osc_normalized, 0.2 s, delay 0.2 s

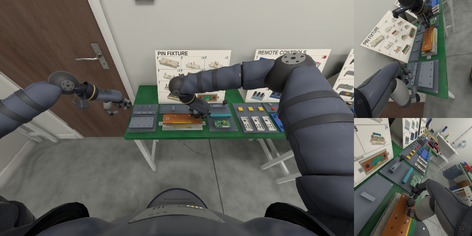R 510 -109 875, 0 0 -100, 1 -100 0, 33, tips 13 22 125, 24 71 125, 7 69 125, -10 43 59, -22 40 53. L 493 262 925, 0 0 -100, -58 81 -1, 11, tips 18 -28 106, 17 -66 108, 7 -43 74, -10 -40 66, -21 -39 59. Base. Head 0 52. Camera 125 0 1347, 62 0 -79, 0 -100 0

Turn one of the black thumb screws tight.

[0.000, 0.000, 0.000, 0.000, 0.001, 0.319, 0.36, 0.000, 0.000, 0.000, 0.000, 0.000, 0.000, 0.000, 0.000, 0.000, 0.000, 0.000, 0.000, 0.000, 0.000, 0.000, 0.000, 0.000, 0.000, 0.000, 0.000, 0.000, 0.76, 0.000, 0.000, 0.000, 0.000, 0.000, 0.000, 0.000, 0.000, 0.000, 0.000, 0.000, 0.000, 0.000, 0.000, 0.000, 0.000, 0.000, 0.000, 0.000, 0.000]
